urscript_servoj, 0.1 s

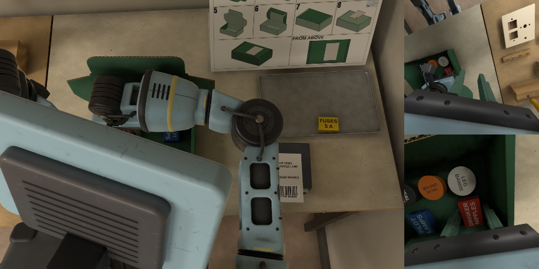R joints 126 8 -90 90 -86 90 -97, 479 36 21, 0 1 -100, 0 100 1, 50. L joints 146 40 -82 110 -65 105 -136, 434 166 202, 0 -1 -100, 50 87 0, 30. Torso joints 322. Base. Camera 133 -169 978, 33 1 -94, 0 -100 -1
servoj([2.1992, 0.1351, -1.5704, 1.5768, -1.5070, 1.5683, -1.6967]) # right
rq_move(139) # right
servoj([2.5472, 0.6956, -1.4245, 1.9113, -1.1293, 1.8286, -2.3674]) # left
rq_move(186) # left
set_torso([0.322])
set_base([0.000, 0.000, 0.0000])

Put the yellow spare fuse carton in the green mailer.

servoj([2.2312, 0.1336, -1.5421, 1.5697, -1.4759, 1.6005, -1.6989]) # right
